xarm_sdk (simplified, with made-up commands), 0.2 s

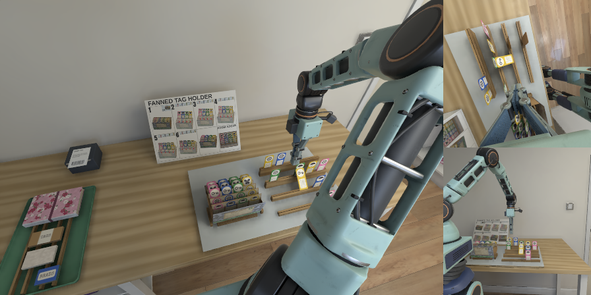R 416 -270 218, -14 0 -99, -99 1 14, 0. Base. Head -15 45. Camera -2 114 783, 68 -18 -71, -26 -97 0
arm.set_servo_cartesian([415.6, -270.4, 218.4, 172.1, -0.1, -90.6])
arm.set_gripper_position(0)
base.move(0.0, 0.0, 0.0)
head.move(-15.0, 45.1)

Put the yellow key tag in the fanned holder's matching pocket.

arm.set_servo_cartesian([417.8, -276.0, 215.3, 172.2, -1.2, -96.9])
arm.set_gripper_position(246)
head.move(-14.9, 45.1)
